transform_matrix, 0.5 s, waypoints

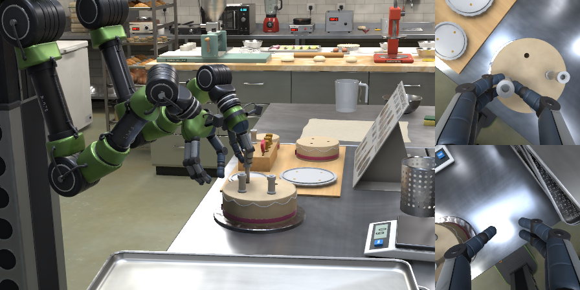R 520 -271 201, 30 -17 -94, -50 -87 0, 37, tips 0 -27 145, 12 27 146, -12 27 146. L 548 35 155, 22 20 -96, 56 -82 -4, 8, tips 0 13 145, 12 -13 146, -12 -12 146. Base. Camera 849 -1681 656, -21 94 -26, 98 21 -2
right matrix: 0.814 -0.499 0.296 0.520 -0.469 -0.866 -0.171 -0.271 0.342 0.001 -0.940 0.201; gripper: 0.037; thumb: 0.000 -0.027 0.145; index: 0.012 0.027 0.146; middle: -0.012 0.027 0.146
left matrix: 0.796 0.564 0.220 0.548 0.530 -0.825 0.197 0.035 0.293 -0.040 -0.955 0.155; gripper: 0.008; thumb: 0.000 0.013 0.145; index: 0.012 -0.013 0.146; middle: -0.012 -0.012 0.146
base: 0.000 0.000 0.000

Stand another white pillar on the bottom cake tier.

right matrix: 0.814 -0.499 0.296 0.520 -0.469 -0.866 -0.172 -0.271 0.342 0.002 -0.940 0.201; index: 0.012 0.026 0.147; middle: -0.012 0.026 0.147
left matrix: 0.796 0.564 0.220 0.548 0.530 -0.825 0.197 0.035 0.293 -0.040 -0.955 0.141; gripper: 0.000; thumb: 0.000 0.004 0.142; index: 0.012 -0.005 0.142; middle: -0.012 -0.006 0.144
